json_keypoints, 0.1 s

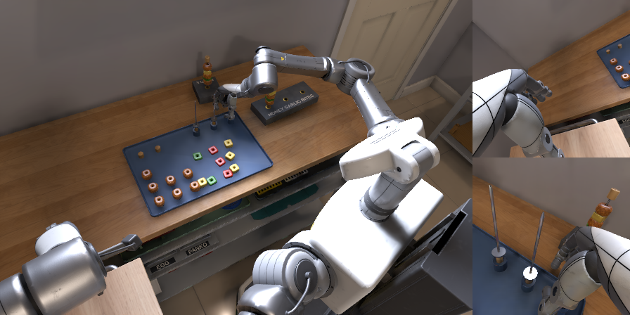R 655 -112 60, 1 34 -94, 100 -6 -1, 18, tips 16 27 122, 17 75 123, 7 47 80, -11 44 71. L 359 505 324, 0 0 -100, -100 0 0, 104, tips 9 10 133, 25 -112 135, 6 -113 135, -11 -113 131. Camera 33 485 967, 39 -45 -80, -69 -72 6
{"right": {"points": [653.5, -152.5, 172.8, 635.9, -111.2, 59.9, 673.8, -113.4, 59.7], "thumb": [15.8, 26.7, 121.9], "index": [17.3, 75.1, 123.4], "middle": [6.7, 46.8, 79.9], "ring": [-10.7, 43.6, 71.4]}, "left": {"points": [359.7, 505.2, 443.6, 297.6, 505.1, 323.8, 421.3, 505.1, 323.5], "thumb": [8.8, 10.0, 133.1], "index": [24.9, -112.5, 134.8], "middle": [6.5, -112.6, 135.3], "ring": [-11.3, -113.3, 131.3]}}

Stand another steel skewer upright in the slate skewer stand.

{"right": {"points": [653.6, -151.5, 170.7, 636.9, -109.2, 58.1, 674.7, -111.3, 58.0], "thumb": [15.8, 26.6, 121.9], "index": [17.1, 75.1, 123.3], "middle": [6.7, 46.8, 80.0], "ring": [-10.7, 43.6, 71.1]}, "left": {"points": [359.8, 505.1, 443.6, 297.6, 504.9, 323.8, 421.3, 505.0, 323.4]}}
